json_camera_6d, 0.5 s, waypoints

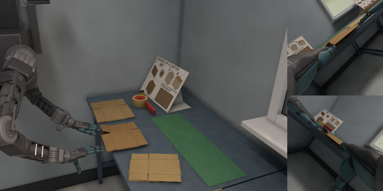R -293 346 1390, 31 73 61, 73 -60 34, 96, tips -1 -5 122, 27 143 96, 5 154 102, -17 145 97. L -318 260 1603, 32 86 40, -95 31 9, 32, tips 56 -104 75, 27 -146 92, 4 -156 99, -17 -146 96. Base. Camera 1652, 1 -91 -41
{"right": {"position": [-0.293, 0.346, 1.390], "rotation": [-0.608, -0.336, 0.719, 0.729, -0.595, 0.338], "gripper": 0.096, "thumb": [-0.001, -0.005, 0.122], "index": [0.027, 0.143, 0.096], "middle": [0.005, 0.154, 0.102], "ring": [-0.017, 0.145, 0.097]}, "left": {"position": [-0.318, 0.260, 1.603], "rotation": [0.047, 0.406, -0.913, -0.945, 0.314, 0.091], "gripper": 0.032, "thumb": [0.056, -0.104, 0.075], "index": [0.027, -0.146, 0.092], "middle": [0.004, -0.156, 0.099], "ring": [-0.017, -0.146, 0.096]}, "base": [0.000, 0.000, 0.000]}

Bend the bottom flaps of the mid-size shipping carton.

{"right": {"position": [-0.291, 0.372, 1.401], "rotation": [-0.614, -0.331, 0.716, 0.712, -0.624, 0.322], "gripper": 0.096, "thumb": [-0.001, -0.005, 0.122], "index": [0.027, 0.143, 0.096], "middle": [0.005, 0.154, 0.101], "ring": [-0.017, 0.145, 0.097]}, "left": {"position": [-0.322, 0.271, 1.608], "rotation": [0.048, 0.403, -0.914, -0.959, 0.275, 0.071], "gripper": 0.016, "thumb": [0.056, -0.104, 0.075], "index": [0.027, -0.143, 0.097], "middle": [0.006, -0.142, 0.113], "ring": [-0.018, -0.139, 0.103]}, "base": [0.000, 0.000, 0.000]}
